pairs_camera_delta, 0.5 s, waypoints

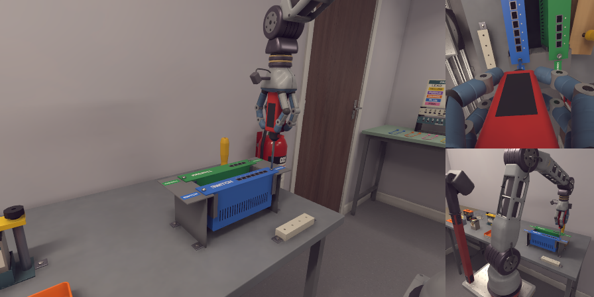R 144 -64 666, -2 96 27, -55 -24 80, 35, tips 19 -26 146, 18 25 146, -18 27 146, -18 -25 146. Base. Camera 377, 3 -96 -27

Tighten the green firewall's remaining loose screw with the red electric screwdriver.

position x=-10 y=-23 z=+8 rotation rx=+0.1 ry=+0.1 rz=+0.1 grip=-15 thumb thumb_x=+0 thumb_y=+24 thumb_z=-9 index index_x=+2 index_y=-31 index_z=-13 middle middle_x=+2 middle_y=-34 middle_z=-14 ring ring_x=+2 ring_y=+33 ring_z=-14 | base forward=+0 left=+0 turn_left=+0.0
